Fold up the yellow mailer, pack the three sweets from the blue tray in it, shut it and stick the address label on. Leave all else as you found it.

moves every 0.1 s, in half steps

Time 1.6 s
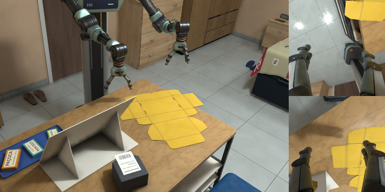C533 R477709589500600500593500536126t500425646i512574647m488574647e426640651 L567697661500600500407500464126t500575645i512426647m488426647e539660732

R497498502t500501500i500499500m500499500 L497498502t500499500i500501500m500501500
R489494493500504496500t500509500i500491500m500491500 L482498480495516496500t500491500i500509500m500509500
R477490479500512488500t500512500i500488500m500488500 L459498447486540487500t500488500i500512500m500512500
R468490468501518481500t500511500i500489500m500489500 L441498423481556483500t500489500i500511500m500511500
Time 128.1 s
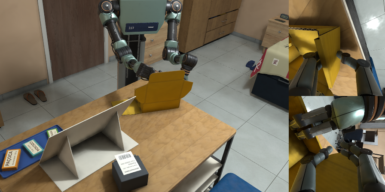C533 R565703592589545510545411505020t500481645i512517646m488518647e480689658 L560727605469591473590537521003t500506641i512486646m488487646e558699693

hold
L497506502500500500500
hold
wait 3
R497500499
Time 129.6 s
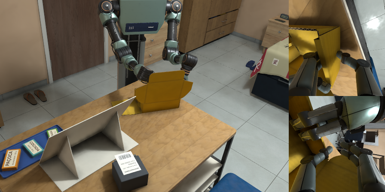C533 R564708592589545511545411506019t500482645i512517646m488518647e479689658 L560727605469591473590537521002t500506641i512486646m488487646e558699693

R498518501
R498520501
R498524501t500495502
R501526502t500492503
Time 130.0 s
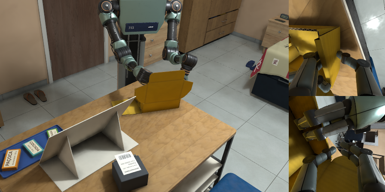C533 R564711592589545511544411506010t500491642i512517646m488518647e479689658 L560727605469591473590537521002t500506641i512486646m488487646e558699693

R501530502t500487504
R501532502t500483506
Rt500479507
Rt500474509
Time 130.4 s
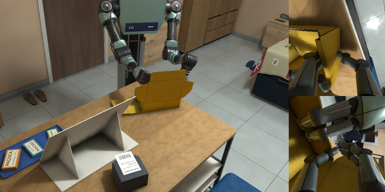C533 R564713592589544510544410506004t500496639i512517646m488518647e479690658 L560727605469591473590537521002t500506641i512486646m488487646e558699693

Rt500470510
Rt500466510
R501524502t500463510 Lt500475482i500522490
R499530503t500461509 L497508502
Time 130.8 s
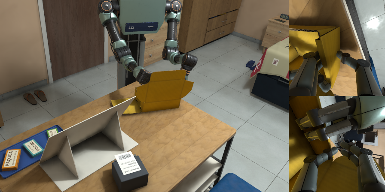C533 R564712592589544510544410506006t500494640i512517646m488518647e479689658 L560727605469591473590537521002t500506641i512486646m488487646e558699693

R498538504t500459509 L497512502
R498542504t500456509 L497516502
R497546506t500453508 L497520502
R498552508t500450508 L497522502
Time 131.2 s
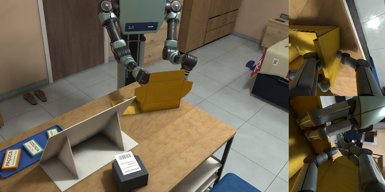C533 R563712592590544510543410507007t500494640i512517646m488518647e478690658 L560728605469591472590537521002t500505639i512486646m488486646e559699693

R498556508t500450508 L497526502t500477484m500521491
R498556508
Rt500450509 Lt500481490i500523489m500525488
Rt500449509
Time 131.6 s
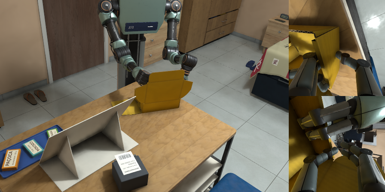C533 R563713592590543509543410508006t500495639i512517646m488518647e478690658 L560728605469591472590537521002t500504639i512486646m488486646e559699694

hold
R499552510t500446508i500503500m500503500 Lt500485492i500518492m500519491
R500542509i500504500 L496520500t500495498i500506498m500507498
R499532507 L496518500t500501500i500499500m500499500
R499522507 L494514501t500502500i500498500m500498500
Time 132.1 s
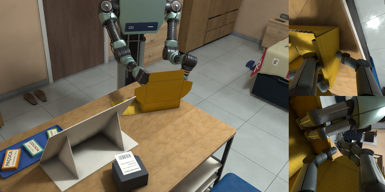C533 R563712592589544510543410507012t500491641i512520646m488520647e478690658 L561728605469591472590537521003t500505639i512484646m488485647e559699693

R501516506 L494508501t500504501i500498500m500497500
R500510504 L495498498t500504501i500497500m500496500
R498504504 L496494498t500514504i500493500m500492500
R498502504 L497492499t500519505i500493500m500493500
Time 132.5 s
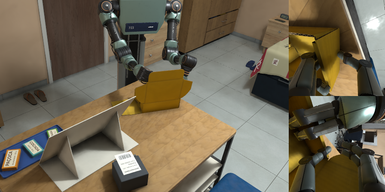C533 R564708592589544510544410507027t500477646i512521646m488521647e479689658 L560729605469591473590537521011t500509640i512482646m488482647e558699694

R495498503t500467500 L498492501t500519505
R492492502t500472500 L498492501t500508503
R490488499t500478500 L497490499
R478490494t500486500 L497484499
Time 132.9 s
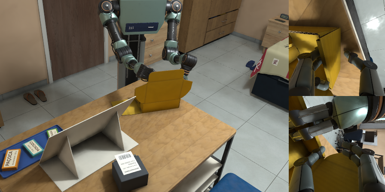C533 R564704592589545511544411506045t500459648i512521646m488521647e480689658 L560727605469591473590537521034t500527645i512476646m488476647e558699693

R460490490t500493500 L498478501
R435488491501504506500t500511500 L498468504499500503500
R414486491500510512500t500524499 L496460505
R397488492500516516500t500524498 L497460506499500503500
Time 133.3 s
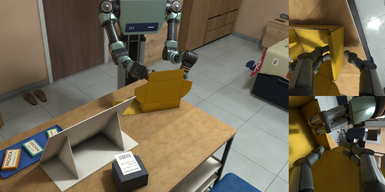C533 R551702589587549507549413504042t500462648i512521646m488521647e473692658 L559721605467591473590538521034t500526646i512475646m488475647e558698692

R392490492502518520500 L496464505498500504500
R389492491502518520500 L500458504498500505500
R389494487502518520500t500503499 L507452505500500509500
R391500474502520520500 L530458504503502521500
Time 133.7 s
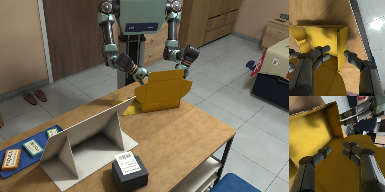C533 R526701587579561496561421495027t500477646i512521646m488521647e459698658 L559711606464589472588543521034t500526646i512475646m488475647e560696690

R393508462503524521500 L549468502505502529500
R393514453503526521500 L548482503507500524500
R401516450502526520500 L531496501506498515500
R412520453501524518500 L532506500512490521500
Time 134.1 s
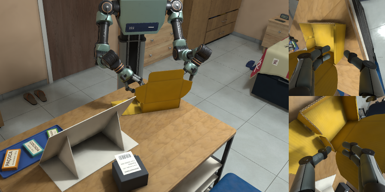C533 R503704577567573484570431481026t500478645i512521646m488521647e444696655 L568707606449583476580556523034t500526646i512475646m488475647e576693688

R429522460501520513500 L546512497522478531500
R454522471500514509500 L545520495532466532500
R472520479500510504500 L537524493537458529500
R482520485499506503500 L522522494537456525500
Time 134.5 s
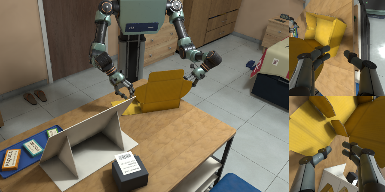C533 R492708570560577478572436473026t500478645i512521646m488521647e438695653 L575710605437576480561563548034t500526646i512475646m488475647e586689688

R484520488498506501500 L516520496538454522500
R485522490500506500500 L510522497537454521500
R487522489499506498500 L509522495537454521500
R488522486499506498500 L510524494540454521500
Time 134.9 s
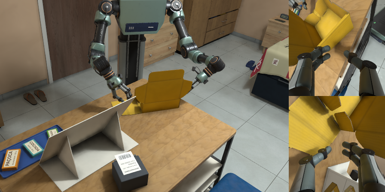C533 R488714566559577475571436469026t500478645i512521646m488521647e436695654 L579716603432570478524550583034t500526646i512475646m488475647e589688688

R488524486500506500500 L510522494540454521500
R488524486498506501500 L510522494540452521500
R486522487497506499500 L510522494539454520500
R486522487499508498500 L509522495539454520500
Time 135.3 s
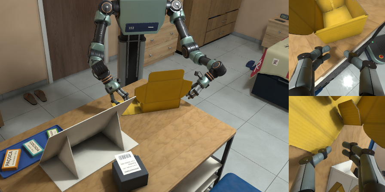C533 R486719563558577472569436466026t500478645i512521646m488521647e435695654 L581721601429566475486523596034t500526646i512475646m488475647e591687689

R487522489500506500500 L507520496536456519500
R493514495500504500500 L505512497523472512500
hold
hold
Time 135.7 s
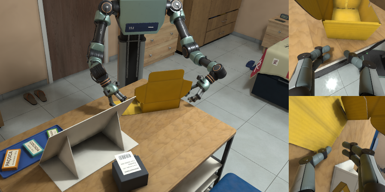C533 R484723561557577470568436464026t500478645i512521646m488521647e434695655 L582724599429564471465503594034t500526646i512475646m488475647e591687689

hold
hold
hold
R502496503
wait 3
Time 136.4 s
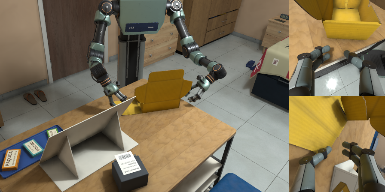C533 R484722561557577470568436464026t500478645i512521646m488521647e435695655 L582724599429564471465504594034t500526646i512475646m488475647e591687689

B496497498
B488490493
L496496505 B479483488
B476482487
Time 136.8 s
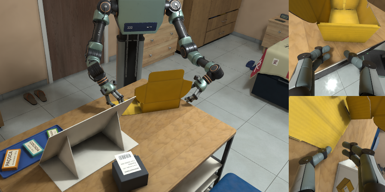C533 R477723564556577469567436463026t500478645i512521646m488521647e428696660 L576725601428564473467503594034t500526646i512475646m488475647e585688691

B483488492
hold
hold
hold
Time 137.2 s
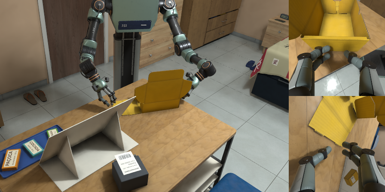C533 R468722569556576468566435462026t500478645i512521646m488521647e423695664 L568724604428564474468504595034t500526646i512475646m488475647e580687693

R503500501
hold
hold
hold
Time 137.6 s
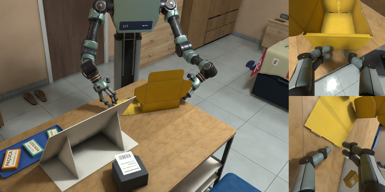C533 R469722568556577468566436462026t500478645i512521646m488521647e423696664 L569724603428564474469504595034t500526646i512475646m488475647e580688693

hold
hold
hold
Lt500504501i500495501m500495501
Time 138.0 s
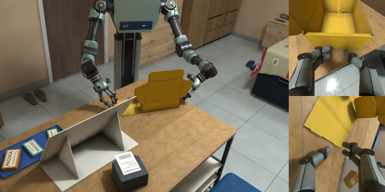C533 R469722568556577468566436462026t500478645i512521646m488521647e423695664 L569724603428564474468504595034t500526646i512475646m488475647e580687693

Lt500524503i500476503m500476503
Lt500551496i500451498m500451498
Lt500564484i500439489m500439489
Lt500552479i500445480m500445480
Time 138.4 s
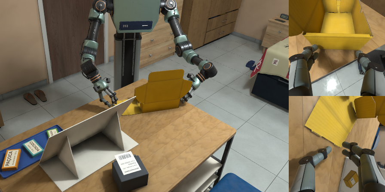C533 R469722568556577468566436462026t500478645i512521646m488521647e423695664 L568724603428564474469504595120t500571645i512433647m488433648e580687693

Lt500531481i500465481m500465481
Lt500512491
hold
Lt500507494i500497498
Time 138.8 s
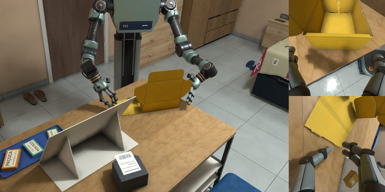C533 R469722568556577468566436462026t500478645i512521646m488521647e423695664 L568724603428564474469504595126t500599629i512400630m488399630e580687693

hold
L497498502
L483500498499500503500
L465502495501500506500
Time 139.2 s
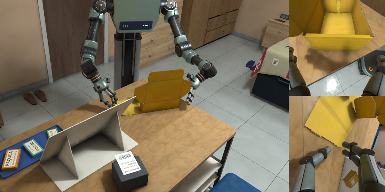C533 R469722568556577468566436462026t500478645i512521646m488521647e423695664 L568724603428564474468504595126t500602626i512397628m488398629e579688693

L459504493501498506500
L467504494
L471504493
L473504492
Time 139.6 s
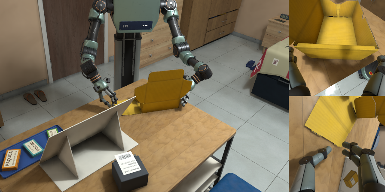C533 R469722568556577468566436462026t500478645i512521646m488521647e423695664 L560725601426562473468502595126t500602626i512397628m488398629e575689692

L485502497
hold
L499498503
hold
Lt500496503i500504503m500504503
Lt500488509i500513508m500513508
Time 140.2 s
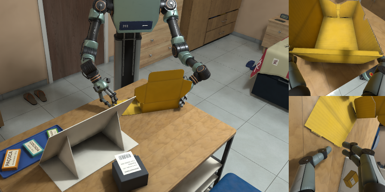C533 R469722568556577468566436462026t500478645i512521646m488521647e423695664 L557726600426562473467502595126t500602626i512398629m488399629e574689691

Lt500488510i500513508m500513508
Lt500488510i500497498m500512508
Lt500489509m500510507
Lm500513508
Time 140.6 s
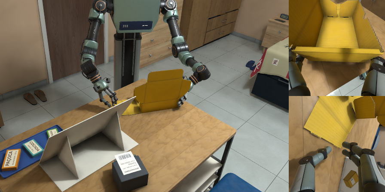C533 R469722568556577468566436462026t500478645i512521646m488521647e423695664 L557726600426562473468502595126t500588638i512401631m488413639e574689691

Lt500497502i500501501m500502501
Lt500495502i500506504m500503501
Lt500494502m500503501
Lt500491504i500508505m500508504
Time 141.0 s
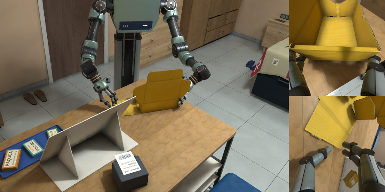C533 R469722568556577468566436462026t500478645i512521646m488521647e423695664 L557726600426562473468502595126t500584640i512403633m488415640e574689691

Li500507504m500509505
Lt500492504m500511505
Lt500492504m500511505
Lt500491504m500511505
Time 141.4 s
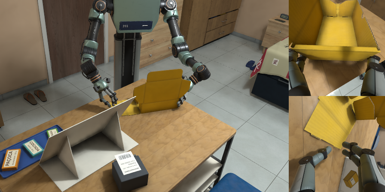C533 R469722568556577468566436462026t500478645i512521646m488521647e423695664 L557726600426562473468502595126t500582641i512408635m488416641e574689691

Lt500490505i500503502m500512505
L499502503t500489505i500504502m500513505
L499506503
L499506503t500486506i500507504m500516507
L499506503
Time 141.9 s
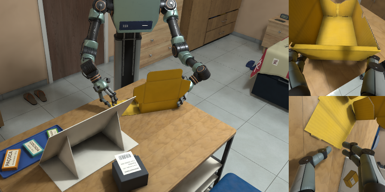C533 R469722568556577468566436462026t500478645i512521646m488521647e423695664 L557726600426562473468502595126t500582641i512409636m488416641e574689691

hold
Lt500485506i500505503m500517507
hold
R497508499
R495518496500498500500
R495524496
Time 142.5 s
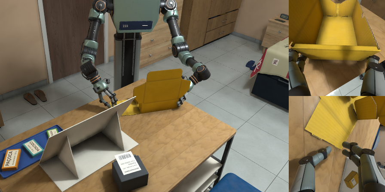C533 R469724568556577468567436462026t500478645i512521646m488521647e423695663 L558726600426562473467502595126t500581642i512410636m488416641e574689691

R495522496500498500500
R504516500
R515504506 Lt500486505m500518507
R521502509
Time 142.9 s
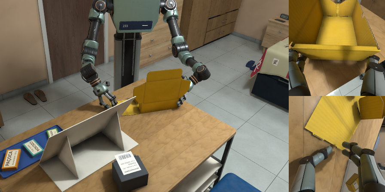C533 R470728568557576469567436463024t500480645i512521646m488521647e424695663 L557726600426562473467502595126t500581642i512410636m488416641e574689691

R518502508t500498501
R513500507t500497501
hold
Rt500497501
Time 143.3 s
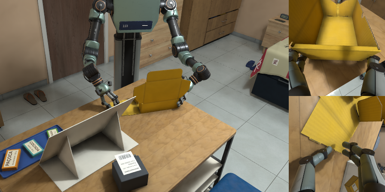C533 R472727568556577469567436463025t500479645i512521646m488521647e425696664 L558726600426562473467502594126t500581641i512410636m488417641e574689691

Lt500487506m500519508
R505502504t500497501
R507502505
R513502507t500496502
R513494507 Li500504502
R513486507
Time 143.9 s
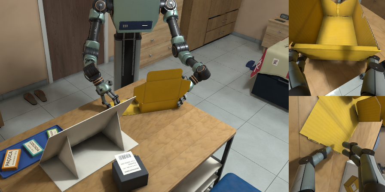C533 R472727568556577468567436463028t500476646i512521646m488521647e426696664 L558726600426562473467503595126t500581642i512410636m488416641e574689691

R513478507501500497500
R513470507500500496500t500502500
R517466509499500494500t500505499
R519464510498498492500t500507498 L496504500501500502500
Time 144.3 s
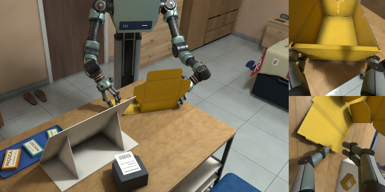C533 R474720569557576468567435464032t500472647i512521646m488521647e426696664 L558726601426562473468502595126t500581641i512411636m488417641e574689691

R525464511497498490500t500508498
R530462513497496490500t500508498
R536460514499494489500t500508498
R538460515500492491500 Li500502502m500520508
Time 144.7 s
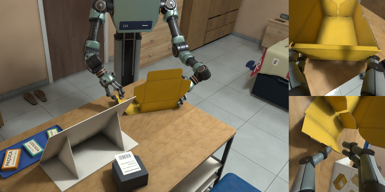C533 R480712572562572468564430468025t500479645i512521646m488521647e427696664 L558726601426562473468502595126t500581641i512411636m488417641e574689691

R540460514500488496500t500505499
R546458516501486497500t500503500
R548460516499482498500t500501500
R550462520499480498500
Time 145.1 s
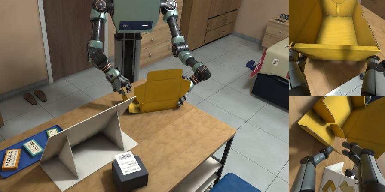C533 R489704575566571475567430476023t500481645i512521646m488521647e433694661 L558726600426561473467502595126t500581641i512410636m488417641e574689691

R550466520502480499500t500499500
R553472521502480499500 L495504503
R557478523500478500500t500498500
R557484523499478498500t500498501
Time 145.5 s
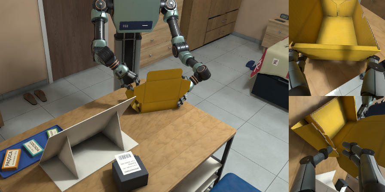C533 R501698580569571487570430487024t500480645i512521646m488521647e442691658 L558726600426561473468502595126t500581642i512410636m488417641e574689691

R558492522500478500500t500498501
R556500521500480500500t500498501
R554510522500482500500 Li500503501m500521508
R548516519500484500500t500498500
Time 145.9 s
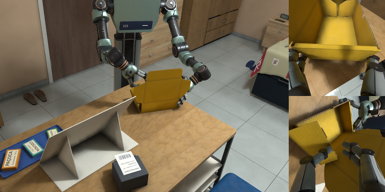C533 R514699584570571497571430497025t500479645i512521646m488521647e451689657 L558726600426561473468502595126t500581642i512410636m488416641e574689691

R528510514500490500500
Rt500497501
R498500501
Rt500497501
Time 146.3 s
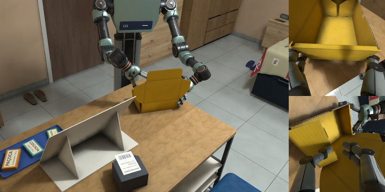C533 R516700585570571499571430499026t500478645i512521646m488521647e454688657 L558726600426561473468502595126t500581642i512410636m488416641e574689691

hold
Lt500487505i500502501m500522508
R486494496500498500500t500490500i500507500m500507500
R458482487500494500500t500486500i500509500m500510500
R430474478499488498500t500485500
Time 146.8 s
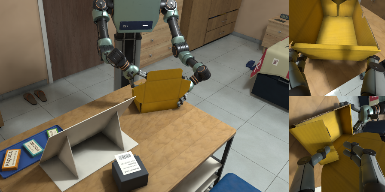C533 R512699584570571500571430501037t500471646i512526646m488526647e451687655 L558727600426561473468502595126t500581642i512410636m488417641e574689691

R415480472496482500500t500489500m500505500 L494504501
R407488470489476501500
R404500469485472502500t500498500
R402510468485470502500t500505500
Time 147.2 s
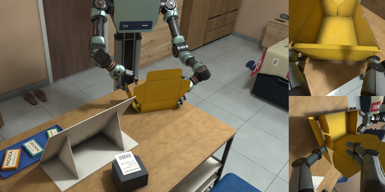C533 R493697578569572507570431518052t500461646i512530646m488530647e438681648 L558727600426561473468502595126t500581641i512411636m488417641e574689691

R405520471486474503500t500507500
R415536472490482506500
R427556477493492508500t500504500
R448568486493500513500
